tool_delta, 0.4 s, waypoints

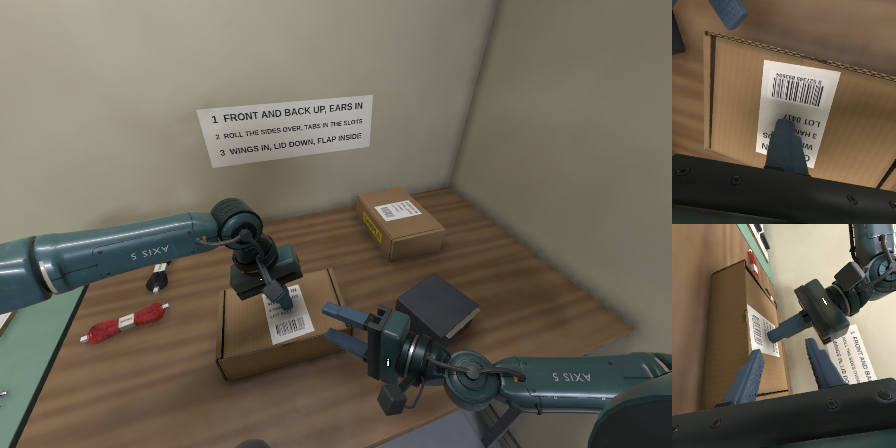R -6 410 277, -86 12 49, -5 -99 14, 50. L -96 448 348, 24 97 8, -93 25 -26, 0. Base. Camera 536, 0 60 80, 100 0 0

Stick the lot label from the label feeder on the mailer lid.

R497502497500500500500 L528498494500501500501 B500500500
